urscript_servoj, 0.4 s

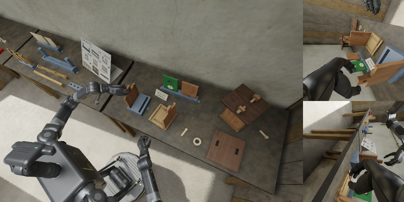R joints 37 61 -66 125 38 -27 -41, 416 -128 95, 76 8 -64, -10 99 0, 13, tips 15 33 124, 24 61 126, 6 61 125, -10 40 66, -21 39 60. L joints 54 44 -35 110 57 -70 -43, 551 195 289, 68 19 -71, -27 96 0, 46, tips 15 -16 124, 23 -77 125, 6 -77 125, -10 -41 66, -21 -39 60. Torso joints 385. Base. Camera 332 -444 1251, 25 39 -89, 67 -73 -13
servoj([0.6481, 1.0570, -1.1471, 2.1786, 0.6665, -0.4726, -0.7194]) # right
rq_move(219) # right
set_thumb([0.015, 0.033, 0.124]) # right
set_index([0.024, 0.061, 0.126]) # right
set_middle([0.006, 0.061, 0.125]) # right
set_ring([-0.010, 0.040, 0.066]) # right
set_little([-0.021, 0.039, 0.060]) # right
servoj([0.9452, 0.7657, -0.6126, 1.9277, 0.9996, -1.2186, -0.7545]) # left
rq_move(133) # left
set_thumb([0.015, -0.016, 0.124]) # left
set_index([0.023, -0.077, 0.125]) # left
set_middle([0.006, -0.077, 0.125]) # left
set_ring([-0.010, -0.041, 0.066]) # left
set_little([-0.021, -0.039, 0.060]) # left
set_torso([0.385])
set_base([0.000, 0.000, 0.0000])

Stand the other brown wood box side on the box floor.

servoj([0.6500, 1.0589, -1.1485, 2.1771, 0.6696, -0.4704, -0.7216]) # right
set_thumb([0.015, 0.032, 0.124]) # right
set_middle([0.006, 0.062, 0.125]) # right
set_ring([-0.010, 0.040, 0.067]) # right
set_little([-0.020, 0.039, 0.060]) # right
servoj([0.9379, 0.7563, -0.6201, 1.9033, 0.9909, -1.1992, -0.7704]) # left
rq_move(148) # left
set_thumb([0.015, -0.022, 0.124]) # left
set_index([0.023, -0.073, 0.125]) # left
set_middle([0.006, -0.072, 0.125]) # left
set_little([-0.021, -0.039, 0.059]) # left
set_base([0.000, 0.000, -0.0002])
